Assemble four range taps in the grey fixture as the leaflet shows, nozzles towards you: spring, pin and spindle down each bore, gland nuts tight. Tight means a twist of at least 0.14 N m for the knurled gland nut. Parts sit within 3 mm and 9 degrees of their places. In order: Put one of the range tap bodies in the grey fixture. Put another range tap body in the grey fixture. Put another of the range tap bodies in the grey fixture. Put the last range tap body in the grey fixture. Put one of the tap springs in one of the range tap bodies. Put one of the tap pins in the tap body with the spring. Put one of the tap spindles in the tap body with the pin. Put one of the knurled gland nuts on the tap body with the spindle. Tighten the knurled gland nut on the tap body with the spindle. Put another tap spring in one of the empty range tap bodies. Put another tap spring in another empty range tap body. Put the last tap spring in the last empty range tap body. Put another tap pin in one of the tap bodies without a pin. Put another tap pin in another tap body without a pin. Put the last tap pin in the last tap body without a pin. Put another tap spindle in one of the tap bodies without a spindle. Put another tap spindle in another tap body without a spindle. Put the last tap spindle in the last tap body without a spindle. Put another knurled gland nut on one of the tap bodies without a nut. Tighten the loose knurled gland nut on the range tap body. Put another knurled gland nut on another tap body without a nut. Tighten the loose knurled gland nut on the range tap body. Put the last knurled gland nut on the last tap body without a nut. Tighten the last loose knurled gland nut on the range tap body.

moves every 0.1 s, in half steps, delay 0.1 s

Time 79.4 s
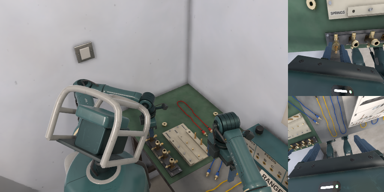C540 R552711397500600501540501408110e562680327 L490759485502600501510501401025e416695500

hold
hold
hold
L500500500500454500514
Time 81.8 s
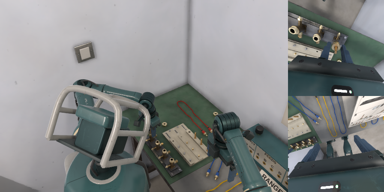C540 R552711397500600501540501408110e562680327 L490759485501600500432501573033e416695500

L500500500500386500500
L500500500499386498500
L500500500497388499500
L499500498497388499500
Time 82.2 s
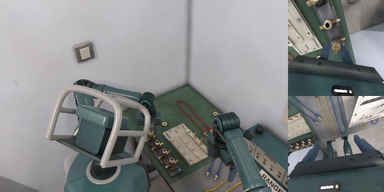C540 R552711397500600501540501408110e562680327 L490759485502600500400502500033e416695500

L499500498497386499500
L500500500499386498500
L499500503500394500500
L500500500500432500500
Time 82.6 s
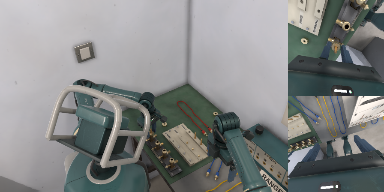C540 R552711397500600501540501408110e562680327 L490759485502600500431502427033e416695500

hold
L500500500500496500500
hold
L500500500500508500481
